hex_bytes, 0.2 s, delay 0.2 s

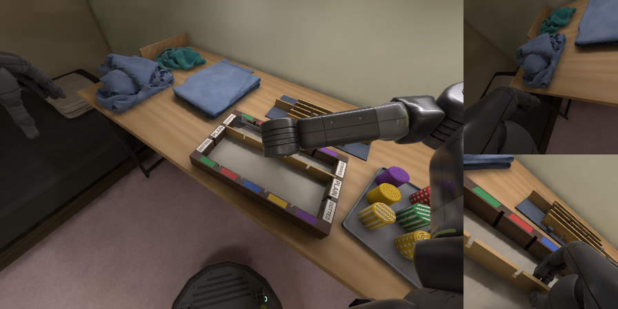R 154 430 347, 5 99 9, 53 -11 84, 8, tips 15 35 124, 24 58 126, 6 58 125, -10 43 56, -22 42 51. L -361 229 277, 0 100 0, 19 0 -98, 96, tips 15 12 123, 21 -106 124, 4 -106 125, -13 -107 122, -28 -104 102. Base. Head -11 43. Camera 466, 3 79 61, 100 -3 0

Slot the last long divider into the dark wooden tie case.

7FB8057E1800800800E137FE7F18008008008008008008008017FF82A8057F3824800800800800800800000800800800800800800800800800800800800800800800800800800800800
